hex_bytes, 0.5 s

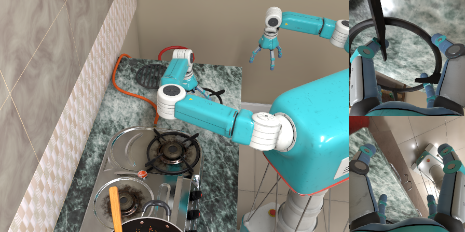R 404 1142 1431, 1 100 0, 25 0 -97, 126, tips 0 -70 123, 69 0 123, 0 70 123, -69 0 124. L 56 1187 1219, 15 99 -4, -94 15 31, 126, tips 0 59 123, 48 0 124, 0 -88 115, -48 0 124. Base. Camera 1299, -1 73 69, 100 1 0

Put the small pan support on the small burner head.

8008008008008008000008008008008008008008008008008008008008927FC6C58027F37F4109800800800800800800800800800800800800800800800
